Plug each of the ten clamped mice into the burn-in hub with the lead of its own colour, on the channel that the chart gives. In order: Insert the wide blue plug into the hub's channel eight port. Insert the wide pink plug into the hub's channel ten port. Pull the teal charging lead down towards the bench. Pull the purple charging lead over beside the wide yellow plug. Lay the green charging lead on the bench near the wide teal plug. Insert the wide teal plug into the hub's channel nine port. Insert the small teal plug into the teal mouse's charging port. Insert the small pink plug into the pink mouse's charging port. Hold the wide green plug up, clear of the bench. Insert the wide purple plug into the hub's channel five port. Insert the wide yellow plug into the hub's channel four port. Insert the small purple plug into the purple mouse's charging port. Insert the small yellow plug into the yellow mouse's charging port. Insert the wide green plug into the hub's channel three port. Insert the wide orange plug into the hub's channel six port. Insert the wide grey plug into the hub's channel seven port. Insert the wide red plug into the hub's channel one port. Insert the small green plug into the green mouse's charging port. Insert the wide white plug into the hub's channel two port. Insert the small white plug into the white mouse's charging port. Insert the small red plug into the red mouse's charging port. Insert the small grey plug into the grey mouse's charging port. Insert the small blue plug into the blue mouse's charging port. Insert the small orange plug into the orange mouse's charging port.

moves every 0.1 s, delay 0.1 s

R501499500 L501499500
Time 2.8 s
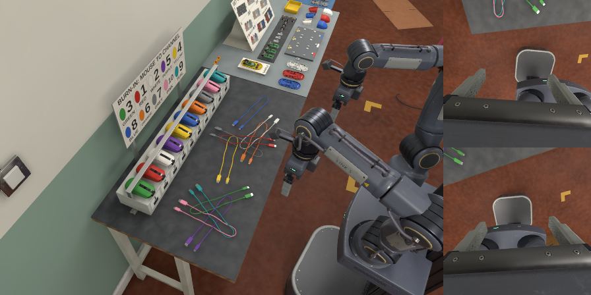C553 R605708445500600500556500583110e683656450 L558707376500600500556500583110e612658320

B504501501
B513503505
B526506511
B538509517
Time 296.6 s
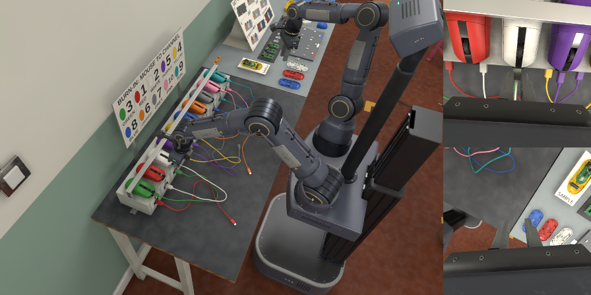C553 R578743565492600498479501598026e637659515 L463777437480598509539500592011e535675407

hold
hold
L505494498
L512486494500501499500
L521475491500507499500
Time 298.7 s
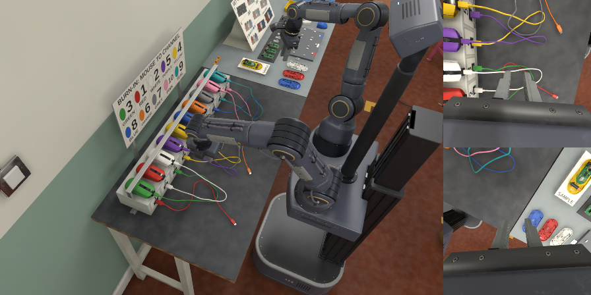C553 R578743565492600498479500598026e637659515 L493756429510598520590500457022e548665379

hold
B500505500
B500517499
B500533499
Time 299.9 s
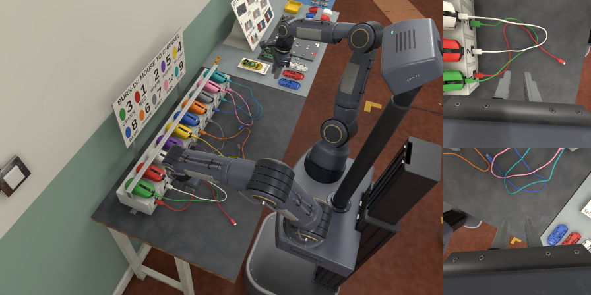C553 R565743533492600498479500598026e623659484 L479756397510597520590499456022e534665349

hold
hold
hold
hold
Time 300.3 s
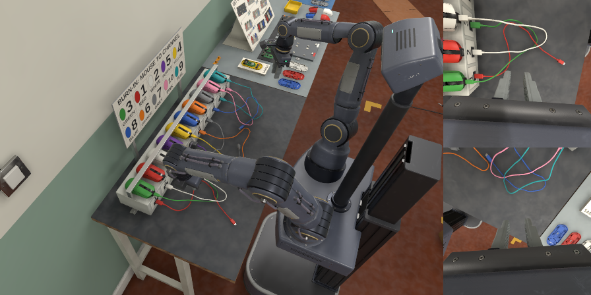C553 R565743534492600498480500598026e623659484 L479756398510598519590499456022e534665349

hold
L505502498500507500500
L510505497500516500500
L517508495500526500500
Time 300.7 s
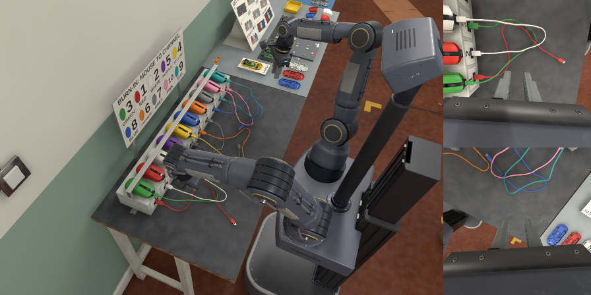C553 R565743534492600498480500598026e623659484 L480756398511598519587499451022e533665348

L520510493500533500500
L523512492500538500500
L524513493500539500500
L525512493501540500500
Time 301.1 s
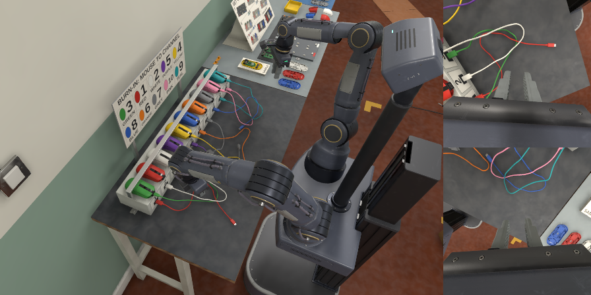C553 R565743534492600498480500598026e623659484 L489761396519598511554499416022e533666347

L524512493501540500500
L524512492500541500500
L524513492500540500500
L525513492500540500500
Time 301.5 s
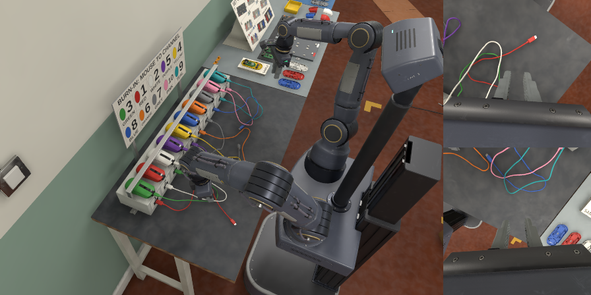C553 R565743534492600498480500598026e623659484 L498766393522598500500500400022e532667346

L524513492500540500500
L524513493500540500500
L524516493500537500500
L522523493500530500500
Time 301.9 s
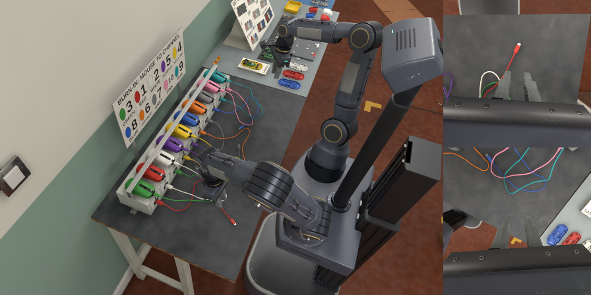C553 R565743534492600498480500598026e623659484 L508772390519598488446500416022e532667346

L520530494500522499500
L514530496500512499500
L508523497
L504512498
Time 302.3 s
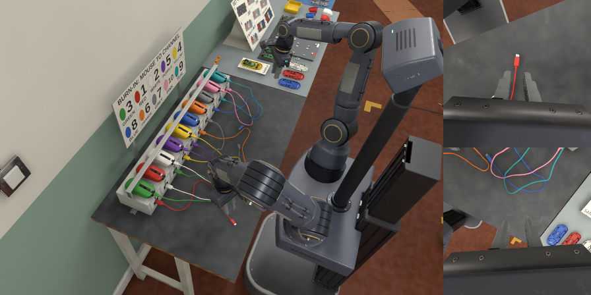C553 R565743534492600498480501598026e623659484 L515783389515597483425500434022e528669348

hold
L501500499
hold
L500501499
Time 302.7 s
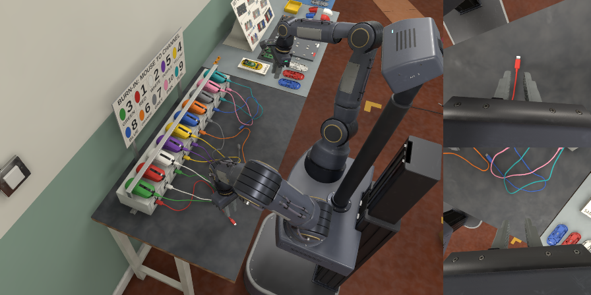C553 R565743534492600498480500598026e623659484 L516785388515597483425500434022e526670349

L501508498501501502500
L503516497502502503500
L504523496503502503500
L503525496503502502500
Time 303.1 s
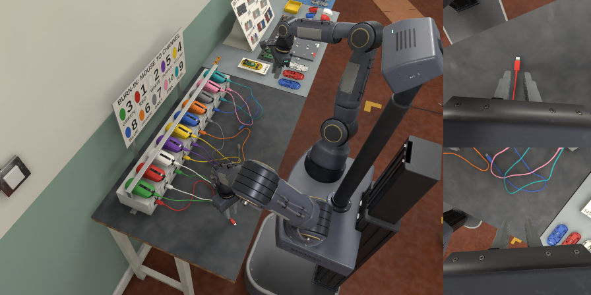C553 R565743534492600498480500598026e623659484 L516790388513598484424500435022e525671350

L503524496
L503518497
L502509498
hold
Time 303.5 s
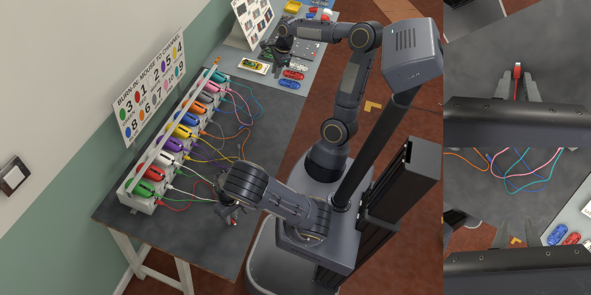C553 R565743534492600498480500598026e623659484 L517799386511598486423500436022e520675353

hold
L501500500500500500478
L501500500
hold
hold
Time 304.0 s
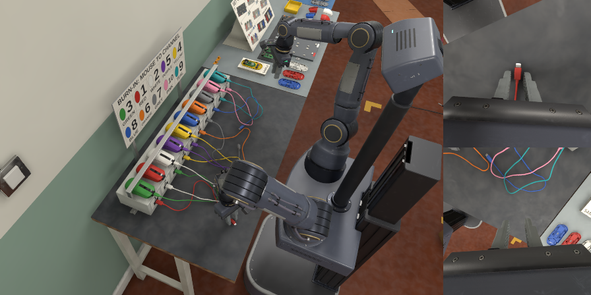C553 R565743534492600498480500598026e623659484 L517799386511598486423500436022e519675353

hold
hold
hold
hold
L499488501
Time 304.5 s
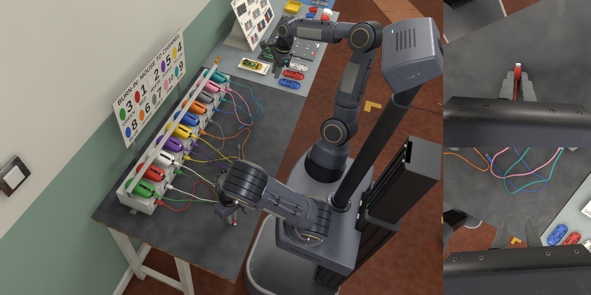C553 R565743534492600498480500598026e623659484 L517799386511598486423500436011e519675353

L497475503
L493459505
L490449506500499500500
L487442508500496500500
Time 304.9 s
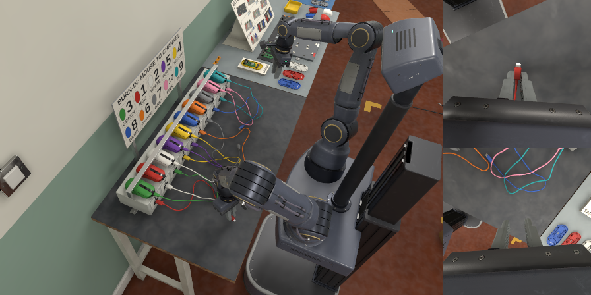C553 R565743534492600498480501598026e623659484 L516790388511598486423500436011e525671349

L485443509500491500500
L483457509500479499500
L482475509500468499500
L482489509499461499500
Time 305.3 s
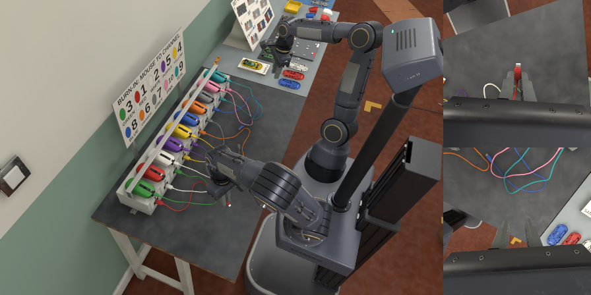C553 R566743534492600498480501598026e623659484 L510769391513599488433500426011e536665344

L483496509499459499500
L484499508500459499500
L484500508500460500500
L484500508500460500500e498500506
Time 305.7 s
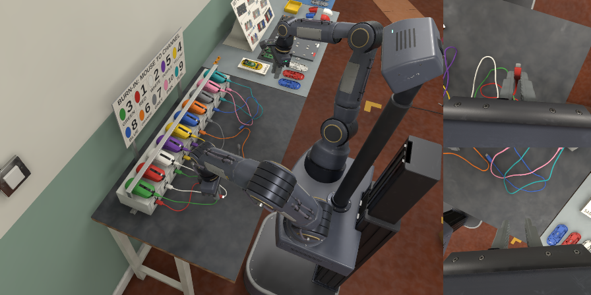C553 R565743534492600498480500598026e623659484 L502766395519598497484500401011e533666346

L484500508501460500500
L485499508501460500500
L484499508501459500500
L485499508501460499500
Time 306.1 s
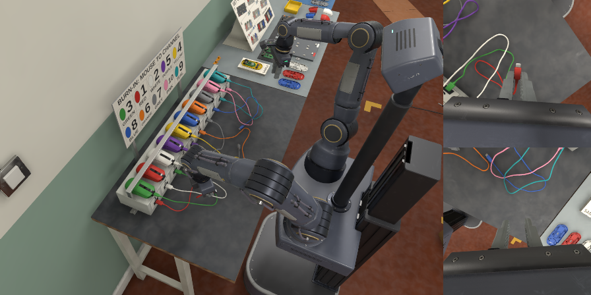C553 R565743534492600498480500598026e623659484 L495766399518598508540500408011e533666348

L484500508501460499500
L484500508501460500500
L485499508501460500500
L485499508501460500500
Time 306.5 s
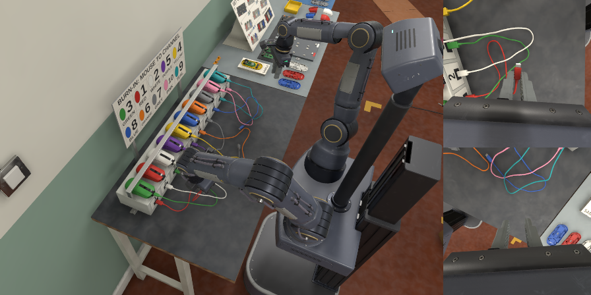C553 R565743534492600498480500598026e623659484 L489766402512598518583500444011e532666349

L484499508501460500500
L484499509501459500500
L484499509501460500500
L484499509501460500500
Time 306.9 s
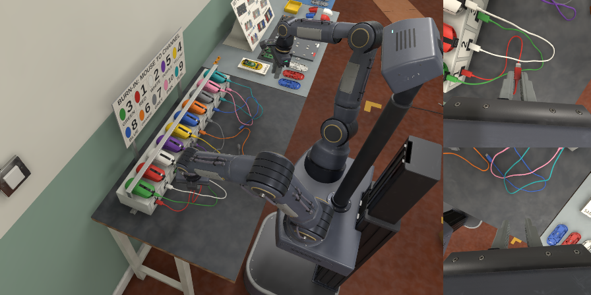C553 R565743534492600498480500598026e623659484 L482766406500597522600500498011e534665353

L483499509501460501500
L481499510501459501500
L480500510501459501500
L479501511501461501500e500502535
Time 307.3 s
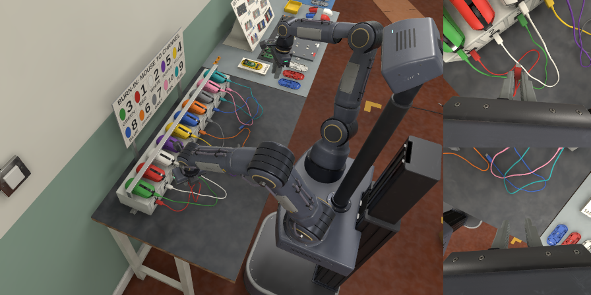C553 R565743534492600498480500598026e623659484 L474766410487597520585500553011e534664360

L477505512501463501500
L477514513501470501500
L478522511501479501500
L483524508500489500500
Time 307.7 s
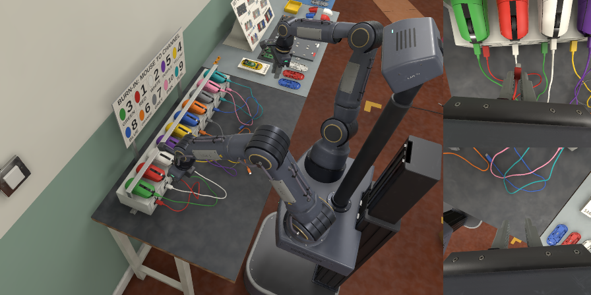C553 R565743535492600498480500598026e623659484 L465769415478597512549500587011e533666374

L489520504500496500500
L495511501
hold
hold
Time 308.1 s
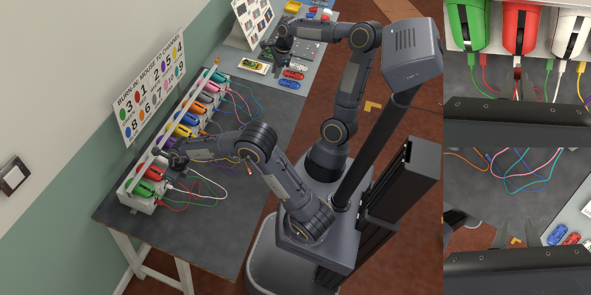C553 R565743534492600498479500598026e623659484 L460777417477597510540500592011e527672381

hold
L498500501500499499500
L495500502500498498500
L494501502500498498500
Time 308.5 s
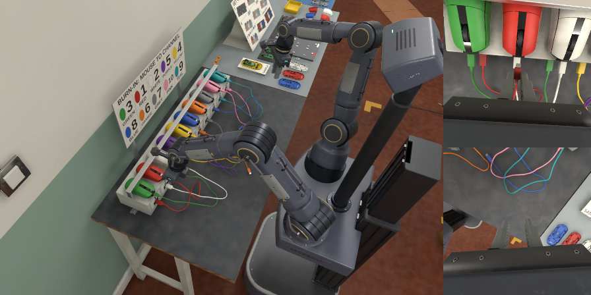C553 R565743534492600498480501598026e623659484 L459777417478597510539500592011e527672381

L494500501
L496499501
L496499501
L495499502
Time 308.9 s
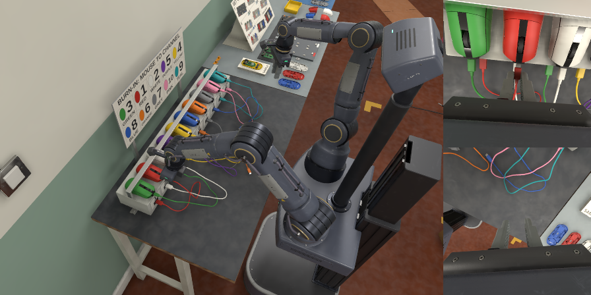C553 R565743534492600498480500598026e623659484 L457777418479597509538499592011e525674382

L494499502
L493499503
L492500503
L492500503
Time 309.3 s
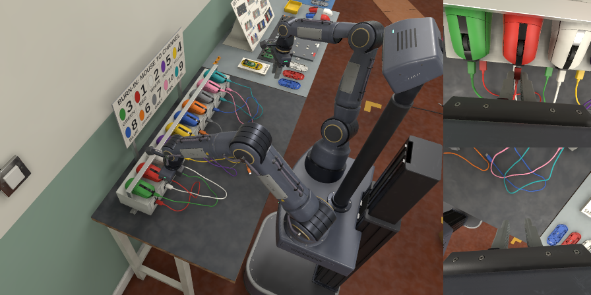C553 R566743534492600498480500598026e623659484 L456777418480598509538500592011e524675382

L494500502
L494500502
hold
L498500500
L502500499
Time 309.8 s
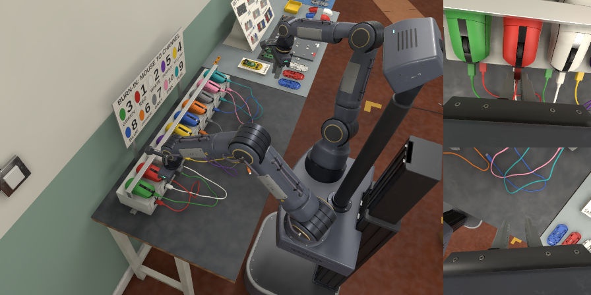C553 R566743534492600498479500598026e623659484 L455777419480598509538499592011e523675383

L503500498
hold
hold
R496504490500507501496 L502499499500500500511
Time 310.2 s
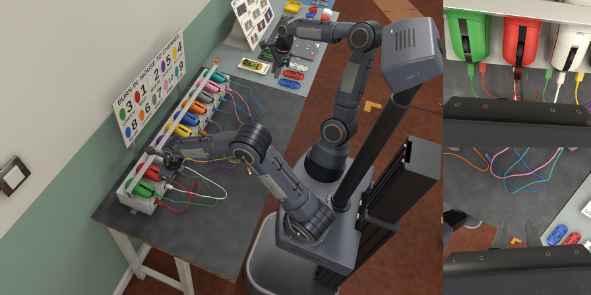C553 R565743535492600498480501598026e623659484 L455777419478597510538499592011e524674382

R489510480500516501500
R481518468500526502500
R476523461500533503500
R472527455501538503500
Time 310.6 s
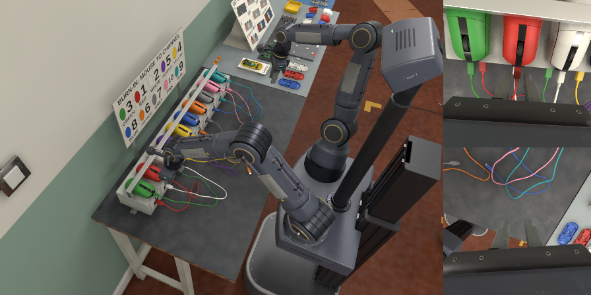C553 R561747528490600500499500600022e624659483 L456777419478597509538500593022e525674382

R471527454501539503500 L501498498
R471527453501540503500 L507490496
R470528452501541503500e467499497 L514479491500502499500
R471527453502540503500e456498490 L521470479500507499500
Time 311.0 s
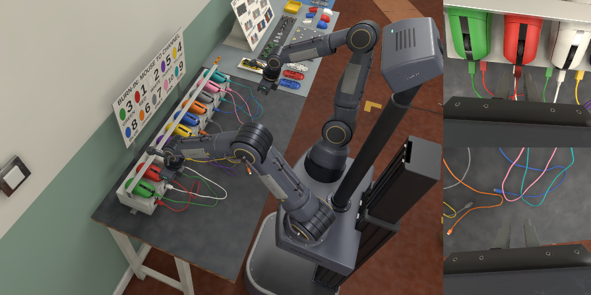C553 R549759509488599507551500586022e619659483 L457776418478597510538499593022e526673381

R471527452503540503500 L524466465499514499504
R471527452503540502500 L522470452499522498500
R471528453503541502500 L519475442498530497500
R472528456503538502500 L515481438497533497500
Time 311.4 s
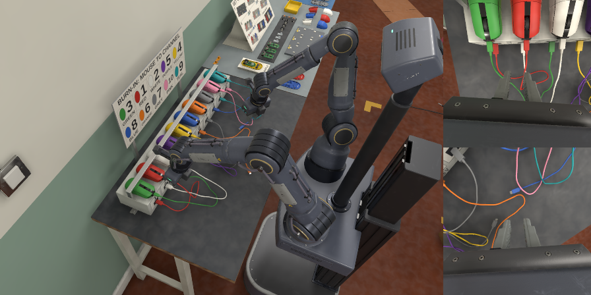C553 R538771490492598517589499546022e599659478 L466763406482598513555499584022e534664366

R475528460502534502500 L516481436497534497500
R483524472501523501500 L517481437497534497500
R491520484501512501500 L516480437496535498500
R497513493500505501500 L516480437496535499500
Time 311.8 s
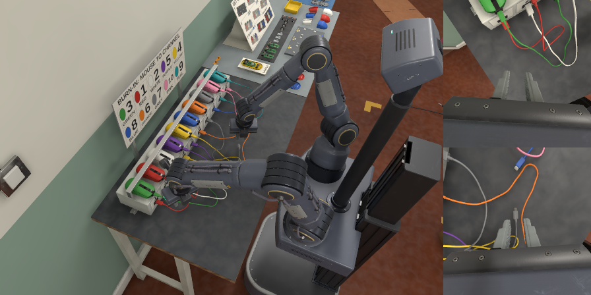C553 R528782474500597522600500502022e578664464 L472755381492598515586499550026e542661347

L516480438496535499500
L516481439496534499500
L515482443496531500500
L512486455497524500500
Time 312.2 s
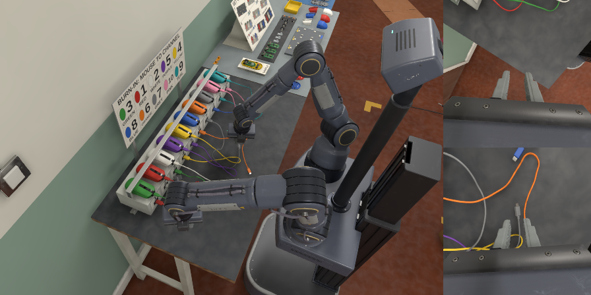C553 R527785472500597523600500497022e574666462 L478748355500599512600500503026e551660338

L508490468498517500500
L505495484498509500500
hold
L501499500
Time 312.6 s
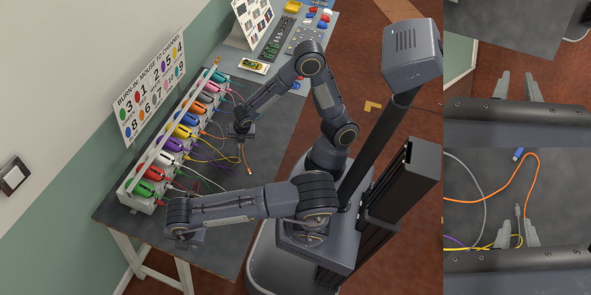C553 R527785472500597523600500497022e574666462 L482743341502600509597500477026e555659336

L501499500500500500500
hold
hold
hold
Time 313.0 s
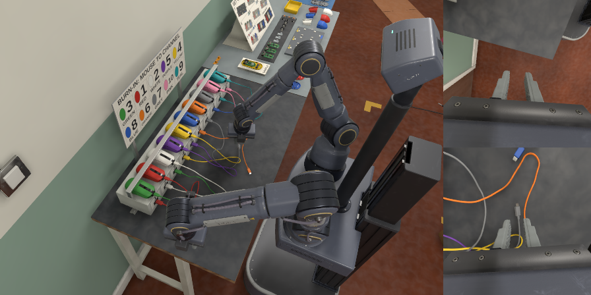C553 R527785473500597523600500497022e574666462 L482743341503600509597500477026e555659336

hold
L501499501
R501499501
L502499501
L502499501
R502500501
hold
R502501504500499502496
R504504510501498506500
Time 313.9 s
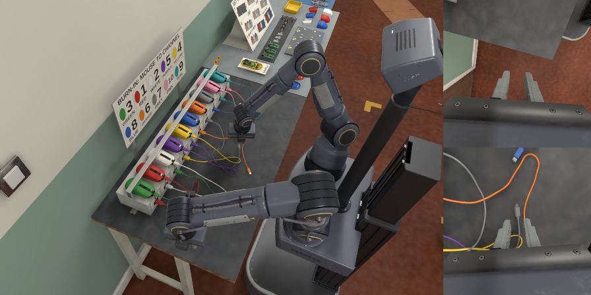C553 R527785473500597523600500497022e574666462 L482743341502600509597500477026e555659336

R506509518502497511500
R507513522503496514500
R505516521502496512500
R502518514501497507500
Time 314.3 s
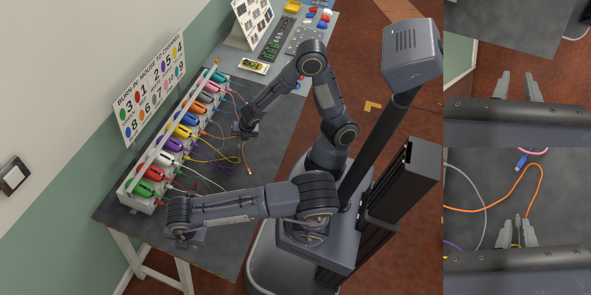C553 R528789479487596525599513501018e576665461 L482743341503600509597500477026e555659336

R499518509
R497517506
R497512501500500501500
R500506494
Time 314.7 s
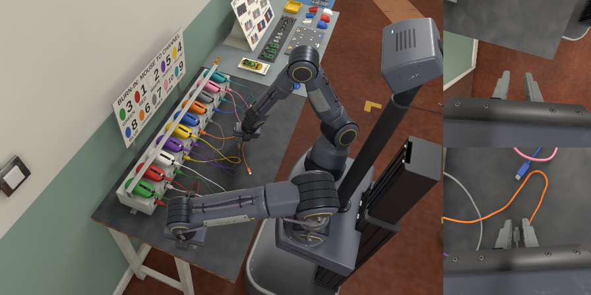C553 R528796484481595525598519504018e569669458 L482743341503600509597500477026e555659336

R501502488
R501501485
R501501484
R500500485
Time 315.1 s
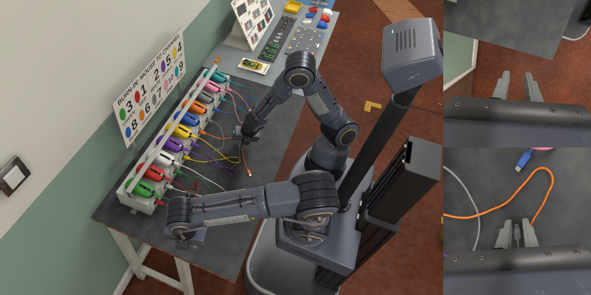C553 R528798480480595525598520504018e567670453 L482743341502600509597500477026e555659336

R500501487
hold
hold
R501500498499500500482
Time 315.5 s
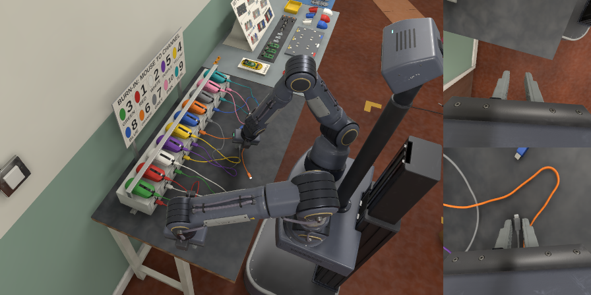C553 R527798476480595526598520504018e566670449 L482743341502600509597500477026e555659336

hold
hold
hold
hold
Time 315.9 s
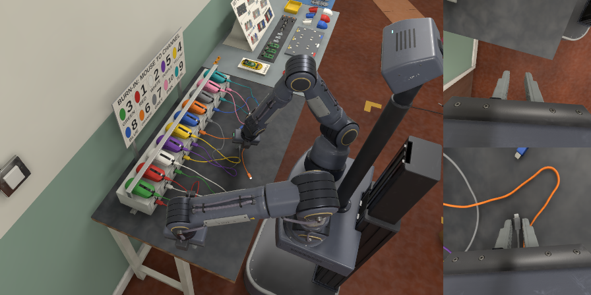C553 R527798476480595525598519504014e567670450 L482743341503600509597500477026e555659336

R501500499
hold
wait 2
R501489498
R501477495
